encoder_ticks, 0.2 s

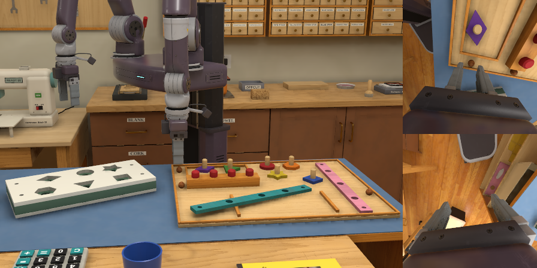R joints -12 16 27 125 0 13 12, 324 -133 167, 0 0 -100, 0 100 0, 94. L joints 51 2 79 99 -15 -1 -65, 189 344 54, 0 0 -100, 49 87 0, 32. Torso joints 837. Base. Camera 925 1455 501, -57 -77 -27, -80 59 0
1912,2226,2353,3469,2046,2193,2186,94,2623,2076,2946,3177,1879,2042,1311,32,837,0,0,2048

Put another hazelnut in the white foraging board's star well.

1912,2226,2353,3469,2045,2193,2187,94,2621,2063,2960,3167,1879,2052,1312,32,837,0,0,2048
